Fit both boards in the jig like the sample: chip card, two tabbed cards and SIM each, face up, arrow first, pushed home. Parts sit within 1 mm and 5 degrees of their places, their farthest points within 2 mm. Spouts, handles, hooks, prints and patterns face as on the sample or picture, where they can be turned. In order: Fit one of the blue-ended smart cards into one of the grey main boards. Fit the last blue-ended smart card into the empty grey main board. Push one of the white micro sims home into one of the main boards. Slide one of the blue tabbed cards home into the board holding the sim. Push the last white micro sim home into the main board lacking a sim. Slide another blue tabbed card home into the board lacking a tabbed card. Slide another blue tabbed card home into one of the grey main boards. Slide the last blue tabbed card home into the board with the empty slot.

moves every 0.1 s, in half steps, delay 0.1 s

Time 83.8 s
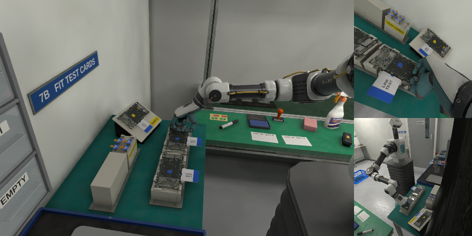C531 R514636449499599486401500512004t517533606i518561608m507544570r490541562l478540556e614573429

R510496494r500500502
R508498496r500500502
Rl500499501
R500500500
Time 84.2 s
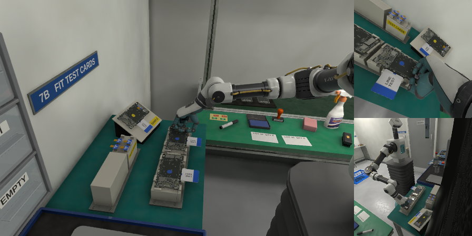C531 R516636449499599486401500512004t517533606i518561608m507544574r490541565l478540558e616570430

R500498502r500500501
R500498504l501500501
R502498506
R502498506
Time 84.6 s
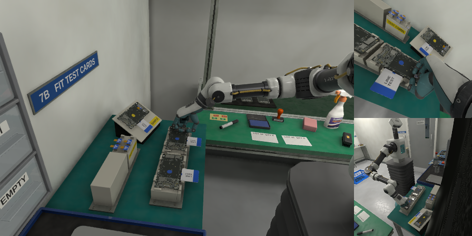C531 R516636450499599486401500512004t517533606i518560608m507544574r490541566l478539559e616570430

R502498506i499500500
R502498506
R502498506
R500498508
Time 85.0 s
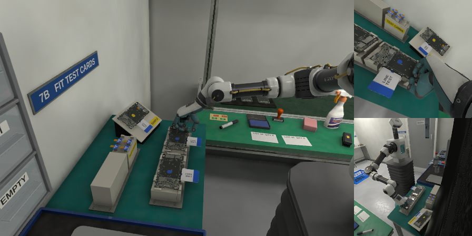C531 R516636451498599486401500512004t519534606i518560608m507544574r490541566l479539560e616570431

R500498508
Rt496499501
Rt497499501
hold
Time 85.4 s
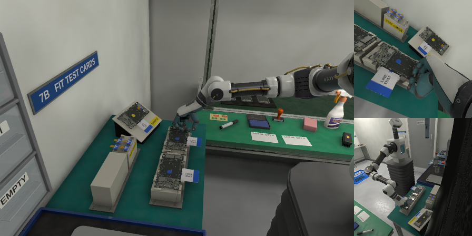C531 R516636452498599486401500512003t518534606i518560608m507544574r490541566l479539560e615570431

hold
R502498504
Rt499498501
R502500504
R500498498t500498501i500501499
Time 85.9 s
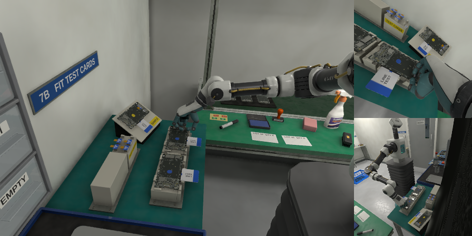C531 R516636452499599486401500512003t517534606i518560608m507544574r490541566l479539560e615570431

hold
hold
hold
Rt500498502i500499501
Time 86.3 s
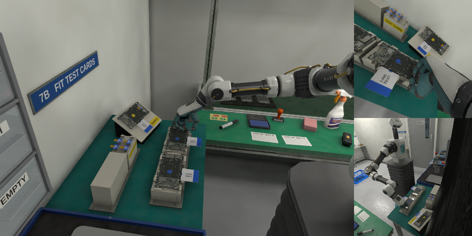C531 R516636452499599486401500512004t517533606i518561607m507544574r490541566l479539560e615570431

hold
R500498494t500496502i500501501
R500498490i500502500
R500494488t501496501
R498492488
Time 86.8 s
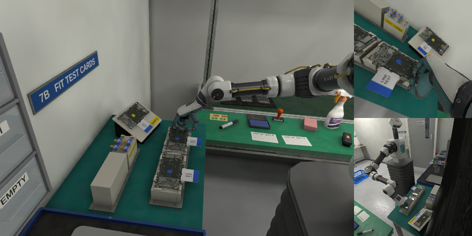C531 R516636451499599486401500512006t517532607i518562608m507544574r490541566l479539560e615569431

R498486494
R500480502t500501499
R502482504t500502499
R500488502
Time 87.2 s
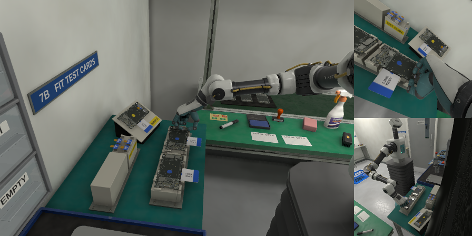C531 R516634451499599486401500512009t518529607i518563608m507544574r490541566l479539560e616567432

hold
hold
hold
R472476485t500501499i500498499
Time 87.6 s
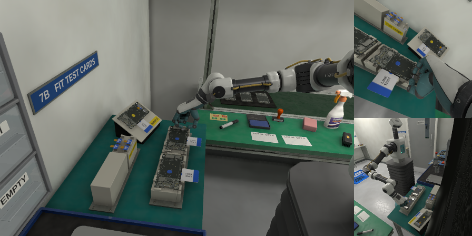C531 R516633451499599486401500512008t518531607i518563608m507544574r490541566l479539560e616565433

R445458474t500504498i500496498m500500498r500500498l500500498
R421450465t500501499i500498499m499500500r500499500l500499500
R409454461t500500501i500501501m499500501
R401464457502500502500r500500501l500500501
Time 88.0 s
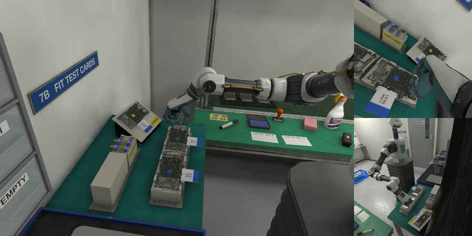C531 R504625446498599486401500512004t518533605i518560607m506544573r490540566l479539559e608575428

R399476455m500500501
R397482455
R397486455500500502500
R401502455
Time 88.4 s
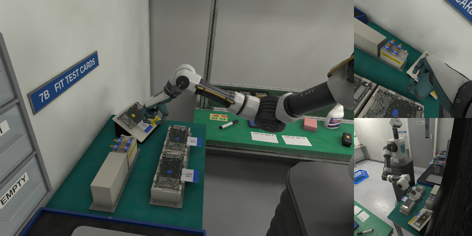C531 R482620437498599486401499512006t518532607i518562608m506544574r490540566l478539560e583590413

R413520459502500502500
R441526472
R474522487
R496512498
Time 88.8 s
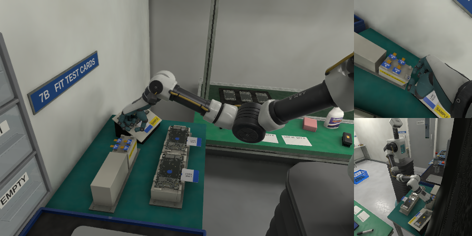C531 R467625430497599486401499512006t518532607i518562608m506544574r490540566l478539560e563591400

hold
hold
hold
hold
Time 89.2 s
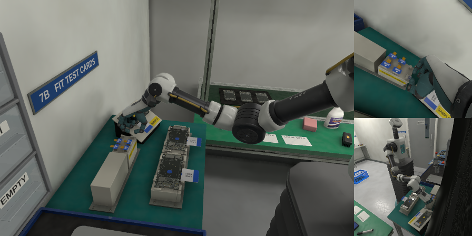C531 R466626430497599487401498512006t518532607i518562608m506544574r490540566l478539560e562591399

hold
hold
R504494498
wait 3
R500498496
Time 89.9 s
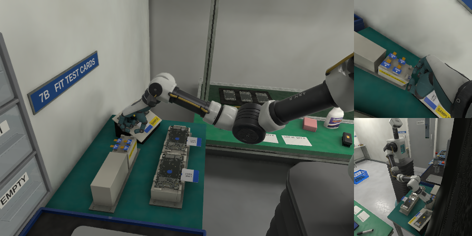C531 R467626431497599487401498512006t518532607i518562608m506544574r490540566l478539560e562591399

R500500496
R502502498
R502504498
R502506498
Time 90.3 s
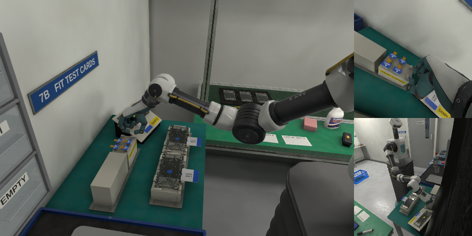C531 R466627430497599487401498512006t518532607i518562608m506544574r490540566l478539560e562591399

R500508496
R500508496500498500500
R502504498
R502500498
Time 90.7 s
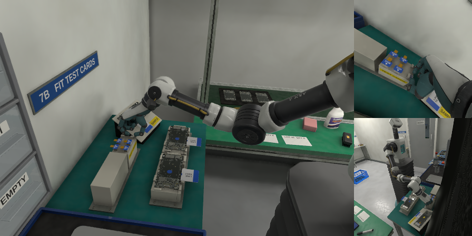C531 R466629430497599486401498511006t518532607i518562608m506544574r490540566l478539560e562591398

R502498498
hold
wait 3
R502498498
hold
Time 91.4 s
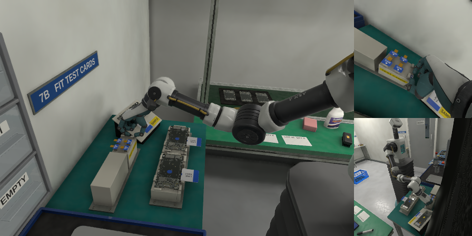C531 R466630430497599486401498511006t518532607i518562608m506544574r490540566l478539560e562591398

R502498498
R500498498
hold
R502498496
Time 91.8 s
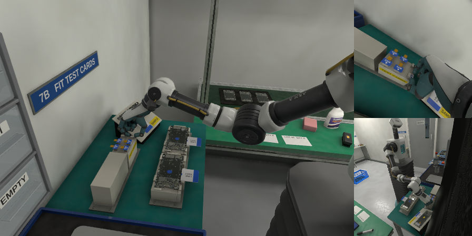C531 R466630430497599486401498511006t518532607i518562608m506544574r490540566l478539560e562591398

hold
R502500496
Rt500499500
R502496498
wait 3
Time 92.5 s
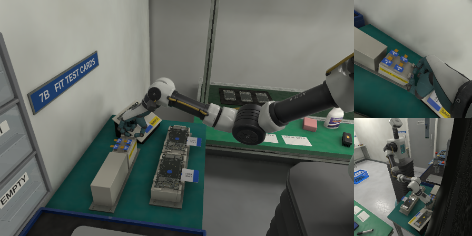C531 R466630430497599486401498511006t518532606i518562608m506544574r490540566l478539560e562591398

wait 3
Ri499500499
hold
hold
Rt500505500i501496500
hold
Ri501496501
Ri500496500
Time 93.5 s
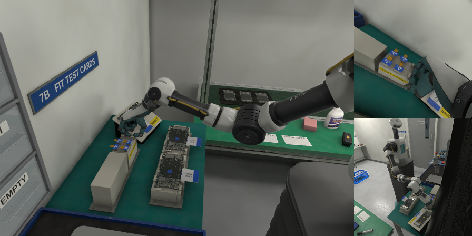C531 R466630430497599486401498511000t518536606i519559607m506544574r490540566l478539560e562591398

Ri500496500
R502498496t500496500i500495500
Ri500496500
Rt500500499i500499500
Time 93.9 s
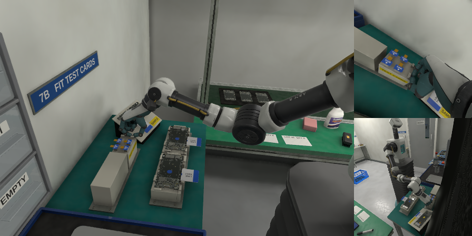C531 R466630430497599486401498511000t518535606i519553607m506544574r490540566l478539560e562591398

Rt500503499i500500499m500500498r500500498l501500498
Rt500504499m500500497r500500497l501500497
Rm500500497r500500497
R500496498m500500497r500500497l500500498
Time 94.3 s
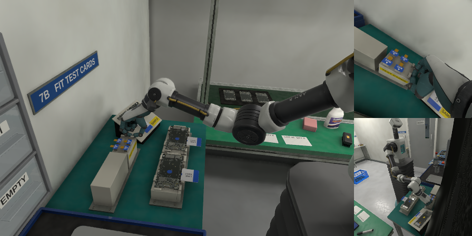C531 R466631430497599486401498511000t518537605i519552606m506544572r490540564l479539557e562592398

Rt500501500m500500497l500501498
Ri500500501r500501498
Rt500501500
hold
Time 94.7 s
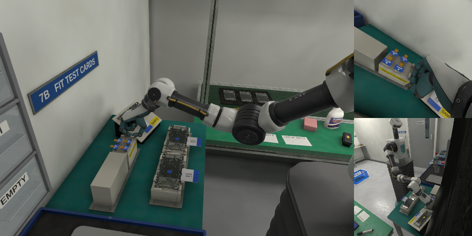C531 R466630430497599486401498511000t518538605i519552607m506544569r490541561l479540555e562591398

Rt500501500i500499500
hold
Rt500501500
Ri500499500
hold
R502494498t500502500
R502492498
R502488498i500499500
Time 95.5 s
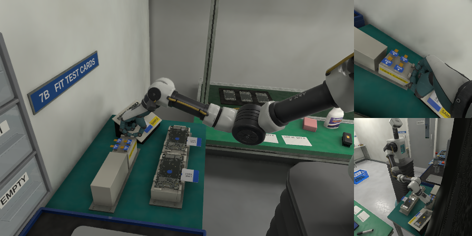C531 R466630430497599486401498511000t518538606i519551607m506544568r490541561l479540555e562591398

R502482498
R508474496t500502499i500498499
R512474496
R510484496
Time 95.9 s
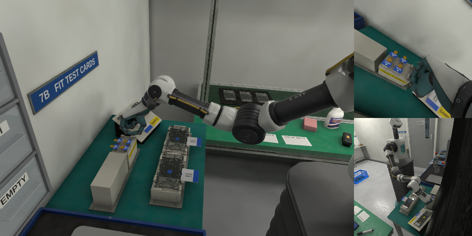C531 R467627430497599487401498511000t518539606i519552607m506544568r490541561l479540555e562591399

hold
hold
R494498498500502502500
R488498498502504504500t500500499i500500499
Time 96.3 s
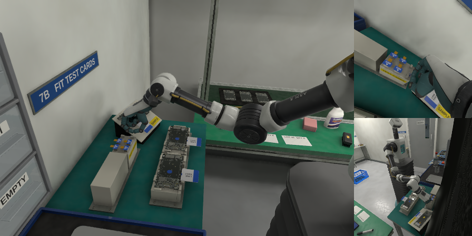C531 R468626430497599486401498511000t517539606i519551607m506544568r490541561l479540555e563592399

R486498498502506506500t500496500i499506500m500500502r500500502l500500502
R488498498t500492501i499510501r500501503l500498503
R494498498500504502500t500492501i498510501m500500502r500501503
Rm500500502r500500502l500499502
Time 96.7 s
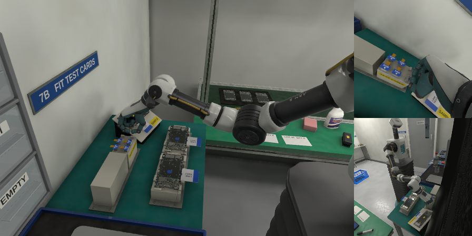C531 R465626430494599487401495514000t517536606i519557607m506544570r490541563l479540557e562592398

Rt500498500m500500502
Ri500501500m500500502r500499501l500501501
Rm500500502
R502498498m500500502r500499501
R502500498
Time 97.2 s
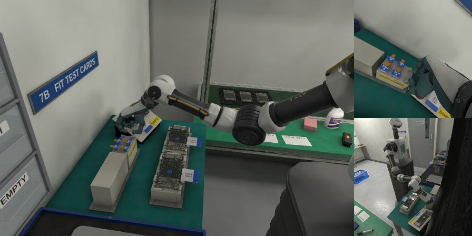C531 R464626430493599487401495515008t517531606i518563608m506543573r490541565l478539559e562592397

R502504498
R502506498
R502506498
R502506498
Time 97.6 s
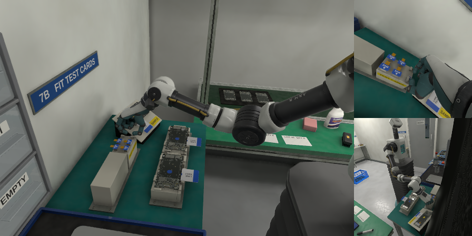C531 R464628430493599487401495515008t517531606i518563608m506543574r490540566l478539559e562592397

R502504496
R502502496
hold
hold
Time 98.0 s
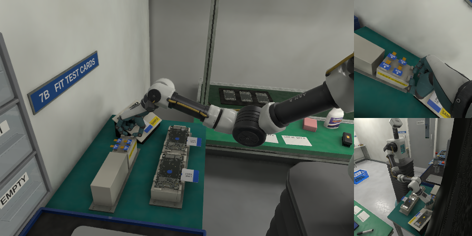C531 R464630430493599487401495515008t517531606i518563608m506543574r490540566l478539559e562592397

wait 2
R502498498
hold
R502498498
R502498498
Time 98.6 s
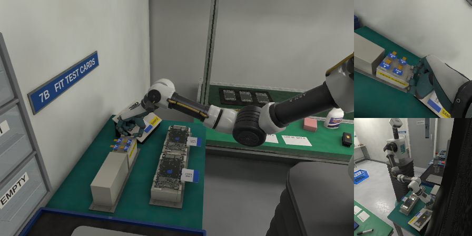C531 R464630430493599487401495515008t517531606i518563608m506543574r490540566l478539559e562592397

hold
R502498496
R502500496
hold
R502496498
hold
Rt501499501
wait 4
R500498498
R498498498
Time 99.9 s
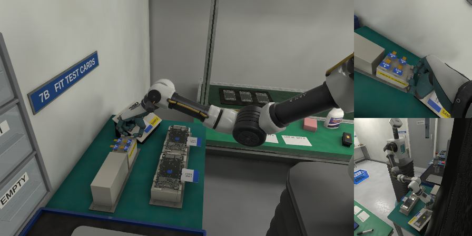C531 R464630430493599487401495515008t518531606i518563608m506543574r490540566l478539559e562592397

R496498498
R494498498
hold
R498498498t499500500
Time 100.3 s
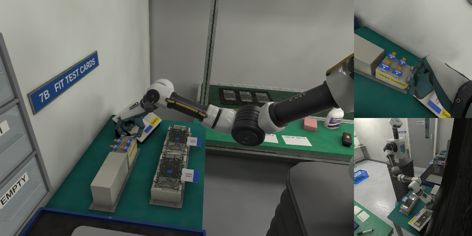C531 R463630430493599487401495515008t518531606i518563608m506543574r490540566l478539559e561592397

R498498498
hold
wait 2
R500498498
hold
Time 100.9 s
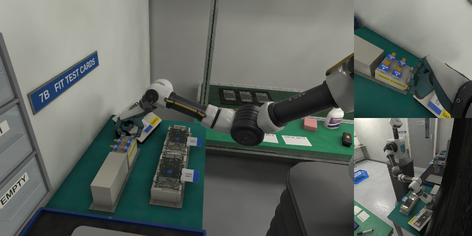C531 R463630430493599487401495515008t517531606i518563608m506543574r490540566l478539559e560591396

R498496500t500500501
hold
R500498498
hold
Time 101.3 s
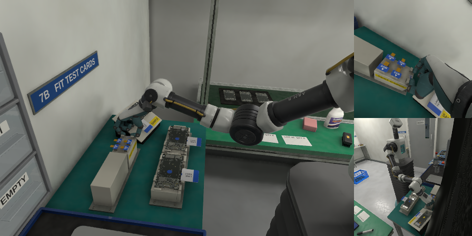C531 R462630431493599487401495515008t517531607i518563608m506543574r490540566l478539559e560591396

hold
R502496498t500501500i500499500
R504494498
R504488498
R504482498
R504476498
R504472496500504502500
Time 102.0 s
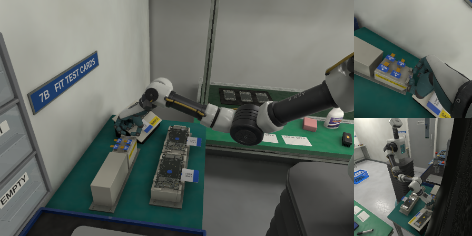C531 R463629431493599487401495515007t517532607i518563608m506543574r490540566l478539559e560591397

R502476492500522500500
R502482486500542500500
R501486480500558500500
R501484478500566498500
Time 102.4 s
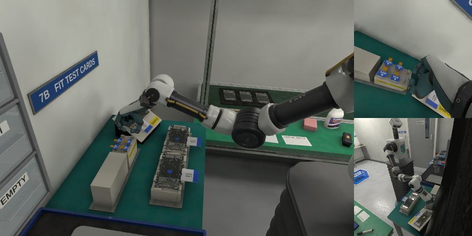C531 R463625430491599488405495531007t517532607i518563608m506543574r490540566l478539559e561593394

R501484478500568498500
R501484480500568500500
R503490478500568500500
R507498476502570500500
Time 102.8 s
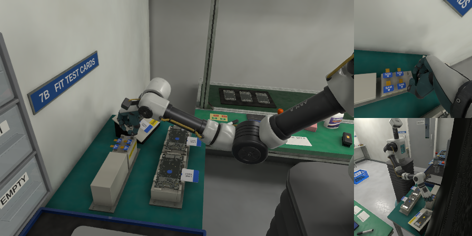C531 R463622426487599493430496572007t517532607i518563608m506543574r490540566l478539559e558597382

R511504474504570500500
R511504474504568500500
R511504474504568502500
R511506474504566502500
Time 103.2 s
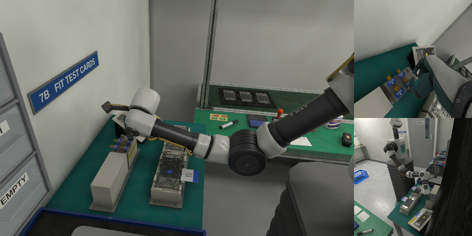C531 R464623422485599502473494596007t517532607i518563608m506543574r490540566l478539559e552596370

R509502480502552500500
R506500488502534500500
R504498494
R504498496500504500500
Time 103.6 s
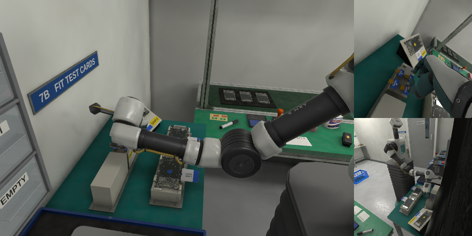C531 R466624418486599509509492599007t517532607i518563608m506543574r490540566l478539559e546591365

hold
hold
R496498498
R490502500
R486504500
